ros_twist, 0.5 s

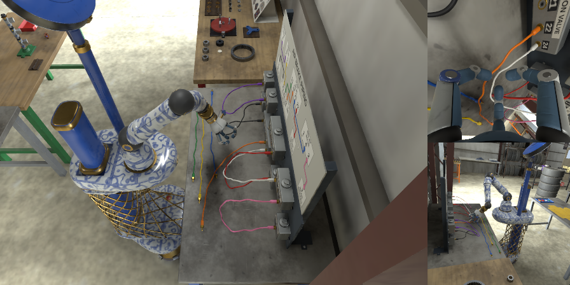R 498 150 105, 59 -25 -77, 44 -70 56, 27, tips 0 -22 133, 19 11 132, -19 11 132. Base. Camera 475 -745 1305, -4 59 -81, 100 3 -3

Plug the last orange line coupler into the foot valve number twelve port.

twist: {linear: {x: -0.084, y: -0.194, z: 0.005}, angular: {x: 0.22, y: 0.05, z: -0.76}}
gripper: {position: 0.027}
thumb: {thumb_x: 0.000, thumb_y: 0.000, thumb_z: 0.000}
index: {index_x: 0.000, index_y: 0.000, index_z: 0.000}
middle: {middle_x: 0.000, middle_y: 0.000, middle_z: 0.000}
cmd_vel: {linear: {x: 0.000, y: 0.000}, angular: {z: 0.000}}
